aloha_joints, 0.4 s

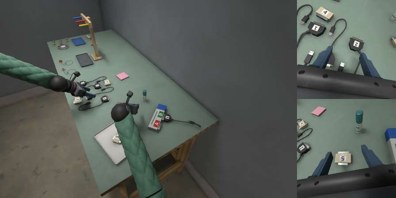R joints 48 -9 -75 91 -164 63 35, 624 500 93, 48 64 -60, 81 -59 1, 74. L joints 52 114 -93 125 -164 19 82, 445 733 79, 68 14 -72, 21 -98 1, 70. Torso joints 743. Camera 415 -73 748, 35 61 -71, 88 -48 2
[0.910, 1.997, -1.623, 2.177, -2.862, 0.339, 1.431, 0.64, 0.834, -0.159, -1.307, 1.588, -2.857, 1.096, 0.616, 0.67, 0.743]

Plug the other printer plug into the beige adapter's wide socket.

[1.022, 2.059, -1.744, 2.111, -2.835, 0.160, 1.258, 0.64, 1.127, -0.175, -1.640, 1.581, -2.869, 1.102, 1.183, 0.67, 0.742]
